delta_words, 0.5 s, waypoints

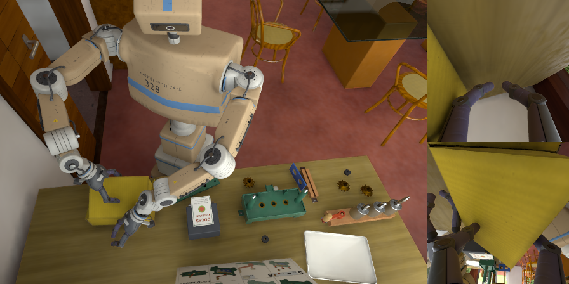R -313 929 401, 42 91 -4, -5 7 100, 73, tips 0 -41 146, 0 48 147. L -314 1002 243, -63 69 -36, 27 -24 -93, 14, tips 0 16 146, 0 -15 146. Base. Camera 1047, 4 82 56, 100 -5 0

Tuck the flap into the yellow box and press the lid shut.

R down 13 away 7 tipnear 6 tipright 1 close 10t500498500i500492500 L left 1 away 1 tipaway 0 open 1t500500500i500499501 B500500500
